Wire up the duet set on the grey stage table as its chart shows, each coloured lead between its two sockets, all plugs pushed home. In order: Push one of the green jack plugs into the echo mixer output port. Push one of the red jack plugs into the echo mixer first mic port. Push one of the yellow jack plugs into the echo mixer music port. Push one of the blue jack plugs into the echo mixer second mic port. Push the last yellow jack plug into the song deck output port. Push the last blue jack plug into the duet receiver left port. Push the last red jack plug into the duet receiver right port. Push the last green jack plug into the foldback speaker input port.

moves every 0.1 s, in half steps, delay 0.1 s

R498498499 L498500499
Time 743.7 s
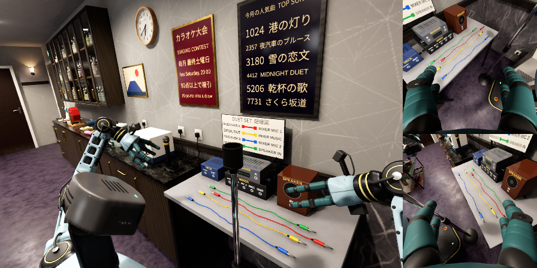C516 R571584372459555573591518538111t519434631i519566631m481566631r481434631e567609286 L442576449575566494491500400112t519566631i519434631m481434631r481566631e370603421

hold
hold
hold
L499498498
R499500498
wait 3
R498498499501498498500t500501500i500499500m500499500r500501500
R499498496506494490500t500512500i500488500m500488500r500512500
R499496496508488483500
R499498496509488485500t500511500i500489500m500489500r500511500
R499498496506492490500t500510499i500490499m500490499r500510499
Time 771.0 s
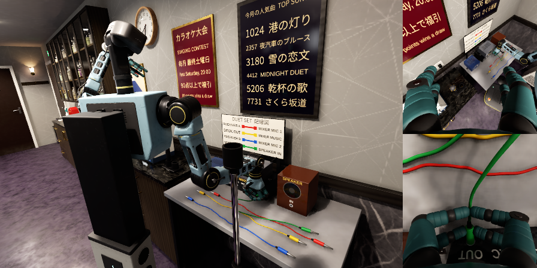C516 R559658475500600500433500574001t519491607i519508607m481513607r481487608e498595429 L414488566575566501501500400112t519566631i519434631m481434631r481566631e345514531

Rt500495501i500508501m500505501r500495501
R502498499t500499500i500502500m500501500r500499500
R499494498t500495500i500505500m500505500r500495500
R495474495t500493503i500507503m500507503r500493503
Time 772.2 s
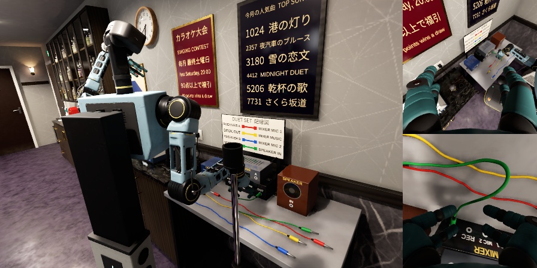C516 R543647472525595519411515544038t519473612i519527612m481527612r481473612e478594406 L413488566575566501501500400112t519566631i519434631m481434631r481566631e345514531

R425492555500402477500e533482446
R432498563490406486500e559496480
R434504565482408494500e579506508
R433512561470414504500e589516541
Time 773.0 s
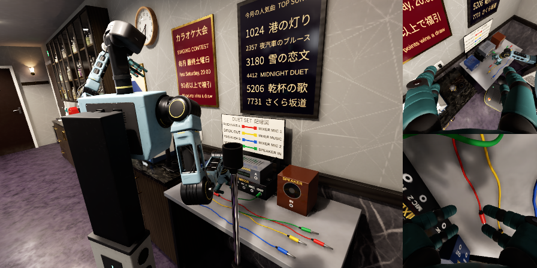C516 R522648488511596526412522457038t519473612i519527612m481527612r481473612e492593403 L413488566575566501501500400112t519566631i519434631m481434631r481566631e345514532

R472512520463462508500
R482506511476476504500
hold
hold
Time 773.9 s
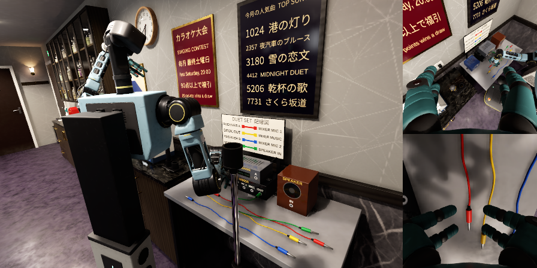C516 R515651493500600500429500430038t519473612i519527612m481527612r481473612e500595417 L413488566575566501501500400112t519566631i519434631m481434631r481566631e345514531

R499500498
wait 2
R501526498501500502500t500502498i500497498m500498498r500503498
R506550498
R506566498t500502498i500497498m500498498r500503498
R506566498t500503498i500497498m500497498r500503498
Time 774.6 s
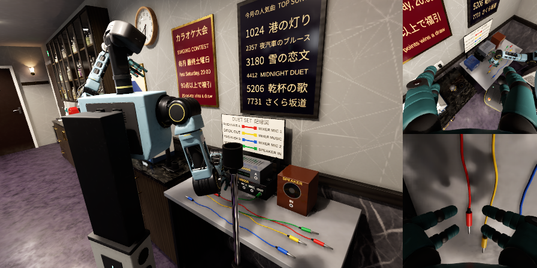C516 R515655493500600500429500430034t519475610i519525610m481526610r481475610e500595418 L413488566575566501501500400112t519566631i519434631m481434631r481566631e345514531

R503554497t500503499i500497499m500497499r500503499
R501538498t500504499i500495499m500496499r500504499
R501522498t500505500i500495500m500495500r500505500
Rt500505500i500495500m500495500r500505500
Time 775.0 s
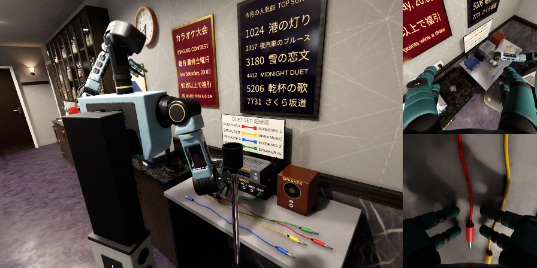C516 R515664493499600500429500430027t519478609i519521609m481522609r481478609e500595419 L413488566575566501501500400112t519566631i519434631m481434631r481566631e345514531

Rt500505500i500495500m500495500r500505500
Rt500505500i500495500m500495500r500505500
Rt500504500i500496500m500495500r500505500
Rt500504501i500496501m500496501r500504501
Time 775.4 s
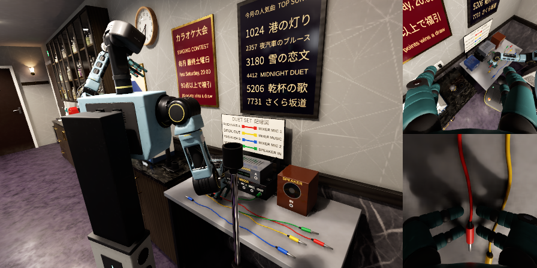C516 R515664493500600500429500430014t519485608i519516608m481517608r481484608e500595419 L413488566575566501501500400112t519566631i519434631m481434631r481566631e345514531

Rt500504501i500496501m500496501r500504501
Rt500504501i500496501m500498501r500504501
R499504496t500505500i500496500m500501500r500499500
Rt500505500i500495500
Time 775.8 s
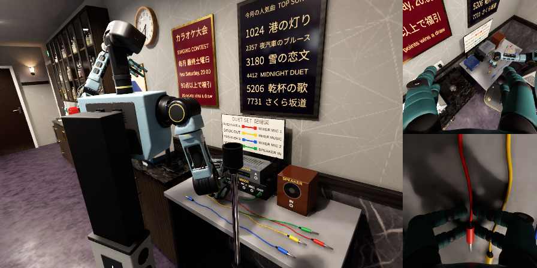C516 R515664493500600501429500430006t519489609i519512609m481514609r481487609e500595419 L413488566575566501501500400112t519566631i519434631m481434631r481566631e345514531

Rt500505500i500495500
Rt500505501
Rt500505500i500495500
Rt500503498i500495497m500495498r500505498
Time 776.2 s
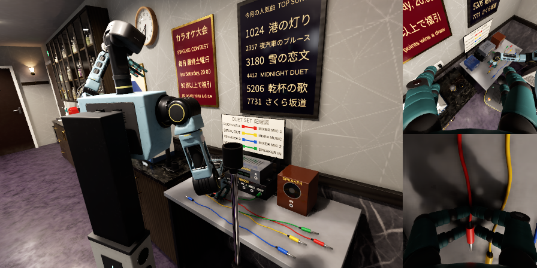C516 R515664493500600500429500430000t519494609i519509609m481515609r481486609e500595419 L413488566575566501501500400112t519566631i519434631m481434631r481566631e345514531

Rt500508492i500486488m500486490r500514490
R501492496t500513487i500479480m500479482r500521482
R501468496t500514486i500478478m500479481r500521480e495502497
R503436495500514500500i500480479m500481482r500520481
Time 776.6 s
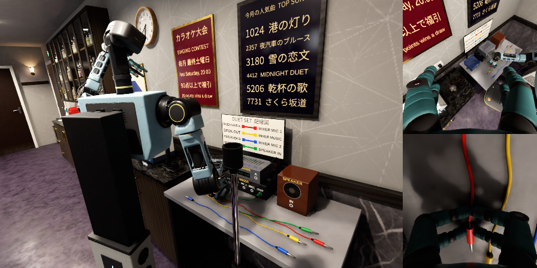C516 R515664493500600500429500430000t519495608i519507608m481511607r481489608e500595419 L413488566575566501501500400112t519566631i519434631m481434631r481566631e345514531

R506412492500538500500i500480480
R507404488500564500500
R511412485498586501500
R511432485498600501500e448508514
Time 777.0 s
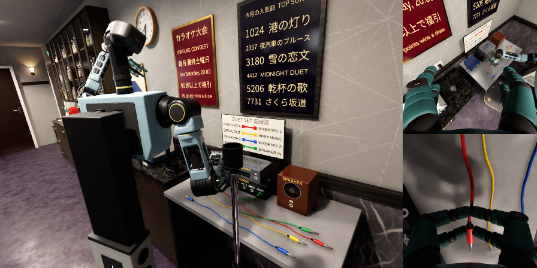C516 R516651492500600501416500445000t519495608i519507608m481511607r481489608e498595417 L413488566575566501501500400112t519566631i519434631m481434631r481566631e345514531

R508456483498606501500t500513488e439508518
R506478484498608501500e433506522
R506494484498610501500e434504524
R508510490498610501500e438500531
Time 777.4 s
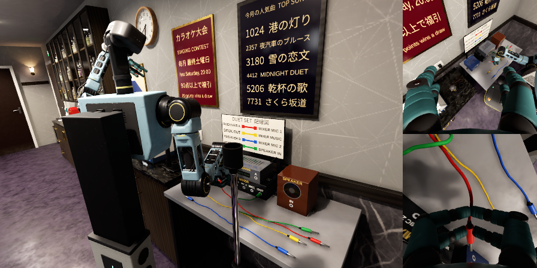C516 R517644490500600501400500497000t519495608i519507608m481511607r481489608e489596419 L413488566575566501501500400112t519566631i519434631m481434631r481566631e345514532

R514530496498608501500e446498537
R518544504498602501500e455496543
R521554511500590500500e468496545
R522552515499570498500
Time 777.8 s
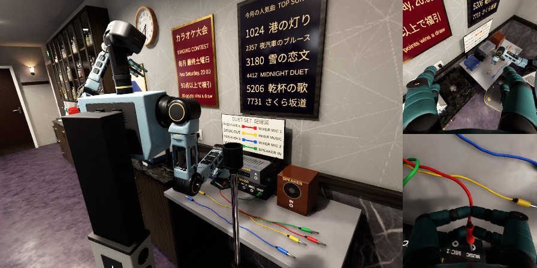C516 R519648490499600500411499546000t519495608i519506608m481511607r481489608e481596424 L413488566575566501501500400112t519566631i519434631m481434631r481566631e345514531

R525546518499544498500
R523534517
hold
hold
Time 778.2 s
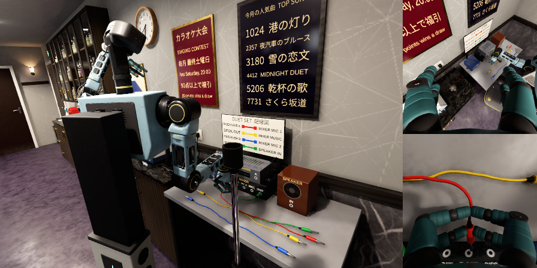C516 R522655493499600500429500570000t519495608i519506608m481511607r481489608e479596430 L413488566575566501501500400112t519566631i519434631m481434631r481566631e345514531

hold
hold
hold
hold
R510506508502504499500
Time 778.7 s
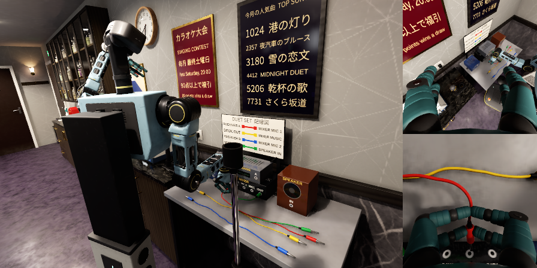C516 R523656493500600500430500571000t519495608i519506608m481511607r481489608e480596431 L413488566575566501501500400112t519566631i519434631m481434631r481566631e345514531

R519512516503508497500
R525512523
R526508522501506498500
R526502522502504499500
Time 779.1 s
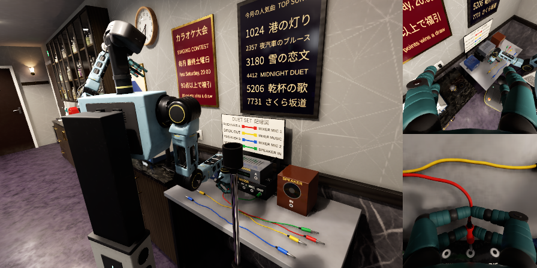C516 R525658495501600501431500573000t519495608i519506608m481511607r481489608e481596432 L413488566575566501501500400112t519566631i519434631m481434631r481566631e345514531

R526500522
R527498524
R527498524
R529498525
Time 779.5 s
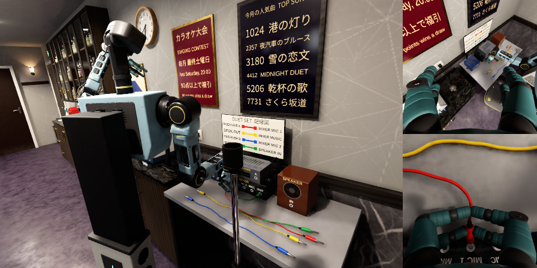C516 R530658499501600501433500574000t519495608i519506608m481511607r481489608e485595436 L413488566575566501501500400112t519566631i519434631m481434631r481566631e345514531

R527500524
R524498521
hold
R508500506
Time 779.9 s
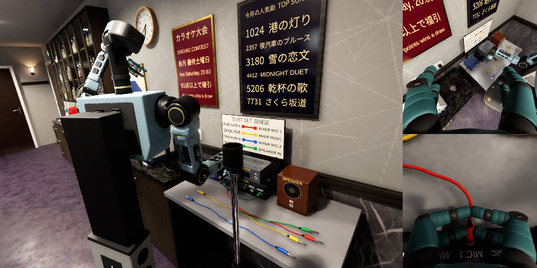C516 R532658502501600501433500574000t519495608i519506608m481511607r481489608e488594440 L413488566575566501501500400112t519566631i519434631m481434631r481566631e345514532

R499498498
R499498496
R497498495
hold
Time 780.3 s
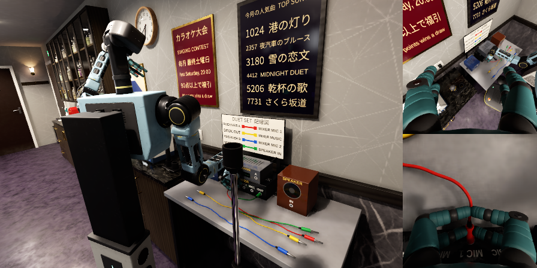C516 R533658502501600502433499574000t519495608i519506608m481511607r481489608e488594440 L413488566575566501501500400112t519566631i519434631m481434631r481566631e345514532

hold
hold
hold
R499498498t500511490i500483483m500483485r500518484
Rt500501495i500493492m500492493r500509492
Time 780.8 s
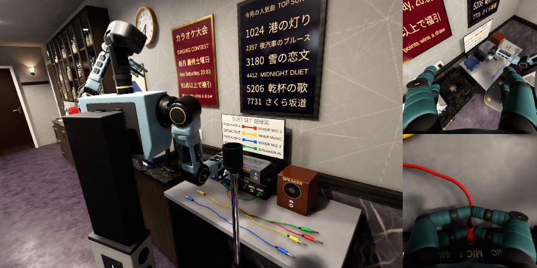C516 R532658502501600502433499574000t519495608i519506608m481511607r481489608e488595439 L413488566575566501501500400112t519566631i519434631m481434631r481566631e345514531

Rt500490500i500507499m500504500r500497499
Rt500486501i500513501m500508502r500492501
R499500498t500486503i500515502m500509502r500492502
Rt500492502i500510502r500493502
